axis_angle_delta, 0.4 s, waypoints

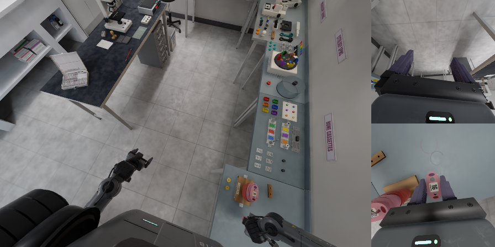R 86 -398 126, -6 -33 -94, -98 18 0, 36. L 231 292 184, 44 5 -90, 19 97 15, 94. Base. Camera 213 18 983, 34 11 -93, 32 -95 0

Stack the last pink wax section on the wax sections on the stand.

right position: 2.3 0.1 3.6; rotation: 0.00 0.01 1.00 27.9; gripper: 0.0
left position: 0.0 0.0 0.0; rotation: 0.84 0.55 -0.01 0.4
base: 0.0 0.0 0.0
